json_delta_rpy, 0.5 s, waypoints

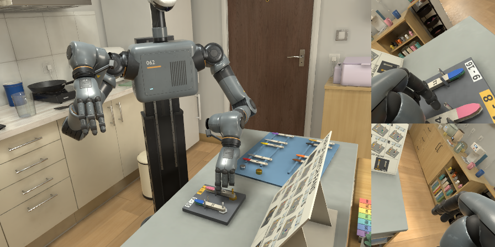R 480 -302 324, 0 1 -100, 100 0 0, 96, tips 17 -13 122, 29 106 123, 6 107 125, -18 107 121. L 551 64 51, 0 -3 -100, -84 55 -2, 13, tips 16 -25 123, 25 -67 125, 6 -44 74, -13 -40 66. Base. Camera 1334 -260 596, -91 24 -34, 28 96 -7

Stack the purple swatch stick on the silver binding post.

{"right": {"position": {"x": -0.3, "y": 0.1, "z": 0.2}, "thumb": {"thumb_x": -0.1, "thumb_y": 0.1, "thumb_z": 0.0}}, "left": {"position": {"x": -58.7, "y": 81.6, "z": 29.4}, "rotation": {"roll": 0.3, "pitch": -0.3, "yaw": -1.8}, "thumb": {"thumb_x": 0.1, "thumb_y": 0.5, "thumb_z": 0.0}, "index": {"index_x": -0.6, "index_y": 0.4, "index_z": 0.0}, "middle": {"middle_x": 0.0, "middle_y": 0.0, "middle_z": 0.1}, "ring": {"ring_x": -0.1, "ring_y": -0.1, "ring_z": -0.2}}, "base": {"forward": 0.0, "left": 0.1, "turn_left": 0.0}}
